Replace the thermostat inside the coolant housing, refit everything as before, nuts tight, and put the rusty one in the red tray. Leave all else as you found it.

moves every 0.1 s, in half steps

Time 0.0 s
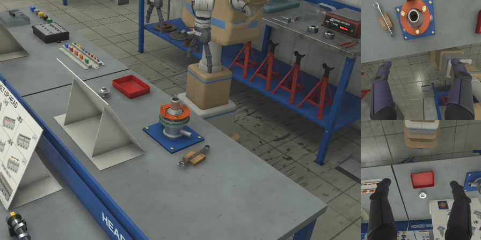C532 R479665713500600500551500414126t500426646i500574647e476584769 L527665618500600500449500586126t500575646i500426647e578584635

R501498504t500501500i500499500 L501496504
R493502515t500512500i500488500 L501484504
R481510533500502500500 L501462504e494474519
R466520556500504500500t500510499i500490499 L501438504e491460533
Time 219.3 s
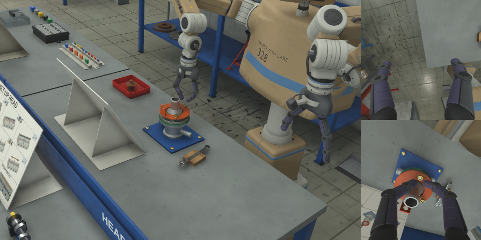C532 R516702608500600501587500452016t500483646i500515646e503606654 L586645463500600500450500586126t500575646i500426647e635572490

R502550502
R502526502
R502510502i500501500
hold
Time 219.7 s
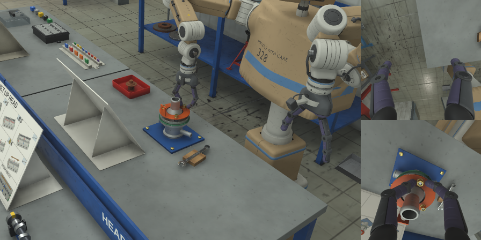C532 R516707608500600501587500451018t500482646i500517646e502611652 L586645463500600500450500586126t500575646i500426647e636572490

hold
Ri500501500
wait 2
Rt500505500i500496500
R500498502
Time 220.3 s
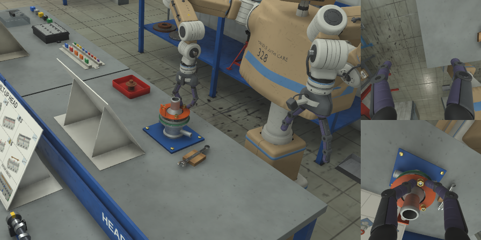C532 R516707608500600501587500451015t500484646i500516646e502611652 L586645463500600500450500586126t500575646i500426647e635572490

Rt500505500i500496500
Ri500496500
Rt500501500i500498500
Rt500509496i500488495
Rt500517492i500477488
Rt500521489i500471484
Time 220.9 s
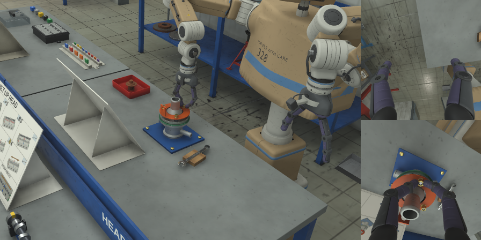C532 R516707608500600501587500451008t500488646i500512646e502611652 L586645463500600500450500586126t500575646i500426647e635572490

R502500502498504500500i500472484
R502500502498508500500t500521489i500471483
R502500502498514500500
R502500502500518500500
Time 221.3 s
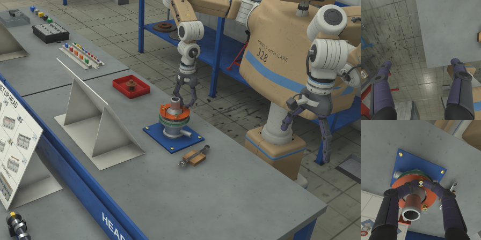C532 R516707608500600500584500446006t500488645i500512645e502612653 L586645463500600500450500586126t500575646i500426647e635572490

R502500502500526500500
R502500502500532500500
R502500502500528500500
R502500502500520500500
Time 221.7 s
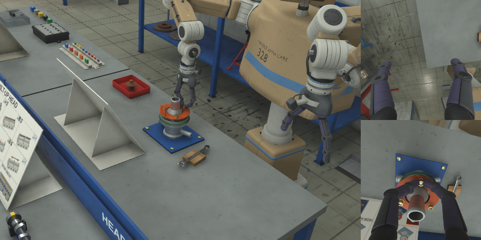C532 R516707608500600500572500431006t500489645i500512645e502612653 L586645463500600500450500586126t500575646i500426647e635572490

R502500502500514500500
R502500502500514500500
R502500502498514500500
R502500502498514500500
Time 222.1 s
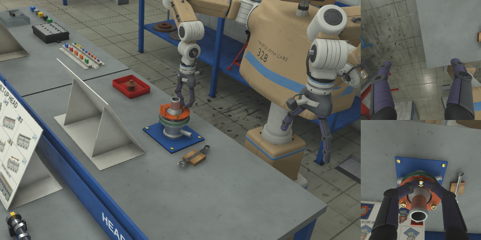C532 R516707608500600500565500424006t500489645i500512645e502613653 L586645463500600500450500586126t500575646i500426647e635572490

R502500502500524500500e501498496
R502500502500532500500
R502500502500528500500
R502500502500518500500
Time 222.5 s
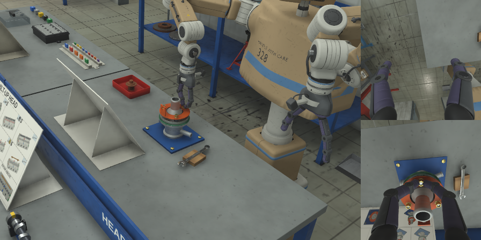C532 R516707608499600500550500414006t500489645i500512645e502612653 L586645463500600500450500586126t500575646i500426647e635572490

R502500502500514498500
R502500502500514498500
R502500502500514500500
R502500502498514500500
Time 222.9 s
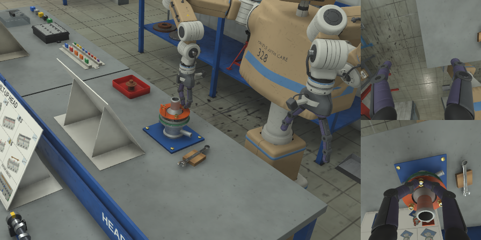C532 R516707608500600500542500409006t500489645i500512645e502613653 L586645463500600500450500586126t500575646i500426647e635572490

R502500502498514500500
R502500502500514500500
R502500502500512500500
R502500502500512500500
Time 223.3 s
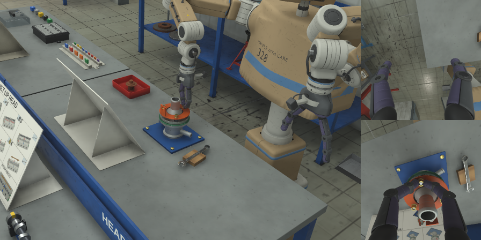C532 R516707608500600500533500406006t500489645i500512645e502613653 L586645463500600500450500586126t500575646i500426647e635572490

R502500502500514500500
R502500502500514500500
R502500502500514500500
R502500502500514500500
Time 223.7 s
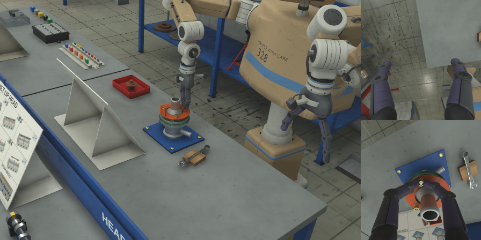C532 R516707608500600500524500403006t500489645i500512645e502613653 L586645463500600500450500586126t500575646i500426647e635572490

R502500502500514500500
R502500502498514500500
R502500502498514500500
R502500502500514500500
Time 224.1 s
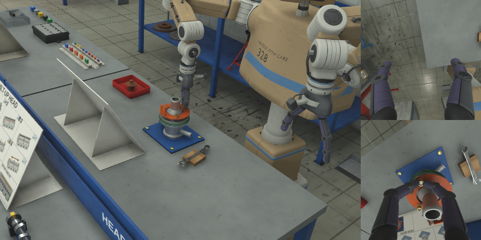C532 R516707608500600500515500401006t500489645i500512645e501614654 L586645463500600500450500586126t500575646i500426647e635572490

R502500502500524500500
R502500502500534500500
R502498502500538500500e501498496
R502498502500536500500
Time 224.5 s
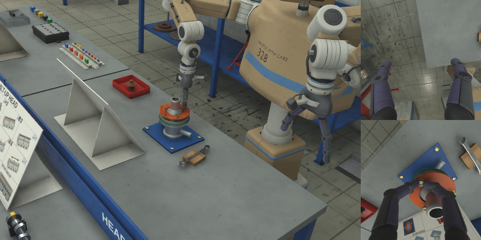C532 R516707608500600500494500400006t500489645i500512645e501614653 L586645463500600500450500586126t500575646i500426647e635572490

R502500502500524500500
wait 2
R502498502t500515493i500477488
Rt500505498i500492497
Rt500499500i500501500
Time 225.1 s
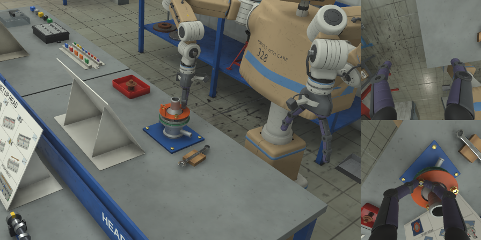C532 R516707608500600500484500401008t500488645i500512646e501614653 L586645463500600500450500586126t500575646i500426647e635572490

R502494502t500497500i500503500
R502476502t500497500
R500454502498498500500e509460506
R498432502498488500500i500501500e514438513
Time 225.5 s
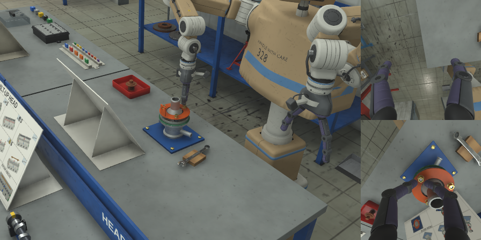C532 R515701608500600499485499401014t500484645i500515646e502610654 L586645463500600500450500586126t500575646i500426647e635572490

R494422501496472497500t500498500i500502500e516438520
R487444502495448495500i500502501
R479476502493426493500t500498501i500502501
R475494501491414494500
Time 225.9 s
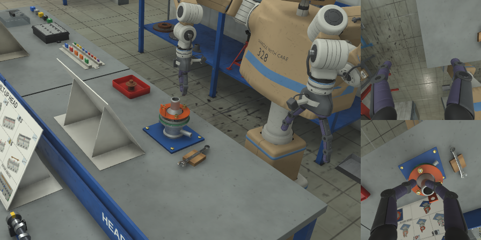C532 R512692608505600496527495404018t500482646i500517647e504602660 L586645463500600500450500586126t500575646i500426647e636572490

R474498499489412496500
R476498499486412497500
R477498501484410497500
R477498501484412499500
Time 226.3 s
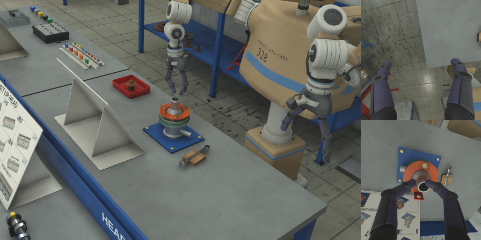C532 R507692607512599491579485440019t500482646i500517647e504603664 L586645463500600500450500586126t500575646i500426647e636572490

R478498500482412500500
R478498500479412502500
R476500499479412502500
R476498499477414503500e503494496
